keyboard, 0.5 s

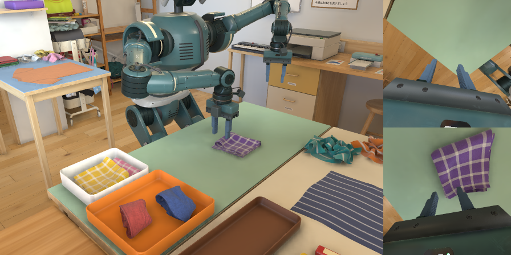R 102 514 1050, 0 100 1, 74 1 -67, 46. L 346 396 1318, -1 100 0, -97 -1 24, 49. Base. Camera 565, 0 42 91, 100 1 0

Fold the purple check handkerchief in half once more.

R> a3 f8 s9 x9
